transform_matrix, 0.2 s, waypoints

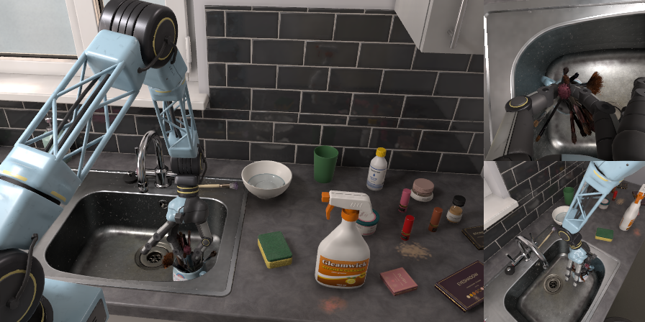R 585 -120 996, -37 -7 -93, -2 100 -6, 11, tips 0 -19 176, 30 123 159, 0 15 178, -30 123 159. Camera -289 -470 1930, 81 18 -55, 21 -98 -1
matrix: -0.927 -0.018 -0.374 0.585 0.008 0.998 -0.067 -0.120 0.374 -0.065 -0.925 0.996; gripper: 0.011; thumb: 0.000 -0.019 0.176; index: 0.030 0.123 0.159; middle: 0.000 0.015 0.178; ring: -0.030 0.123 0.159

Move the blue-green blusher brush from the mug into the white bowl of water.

matrix: -0.927 -0.018 -0.374 0.584 0.008 0.998 -0.067 -0.119 0.374 -0.065 -0.925 1.001; gripper: 0.000; thumb: 0.000 -0.013 0.173; index: 0.030 0.115 0.165; middle: 0.000 0.004 0.173; ring: -0.030 0.115 0.165
